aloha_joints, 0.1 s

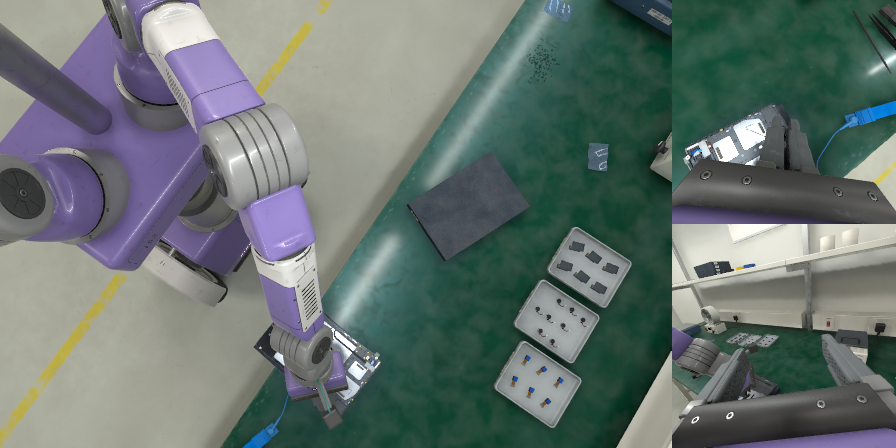R joints 39 20 -10 121 94 72 21, 464 -340 295, 86 50 -9, 50 -86 4, 94. L joints -27 72 -1 81 113 -7 46, 559 -178 47, 42 -38 -82, -67 -74 0, 9. Torso joints 249. Camera 470 -9 932, -9 12 -99, 82 57 0
[-0.472, 1.255, -0.015, 1.412, 1.968, -0.117, 0.802, 0.09, 0.687, 0.350, -0.169, 2.110, 1.636, 1.258, 0.368, 1.00, 0.249]

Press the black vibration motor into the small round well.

[-0.474, 1.255, -0.018, 1.412, 1.966, -0.114, 0.805, 0.07, 0.687, 0.351, -0.169, 2.110, 1.636, 1.258, 0.367, 1.00, 0.249]
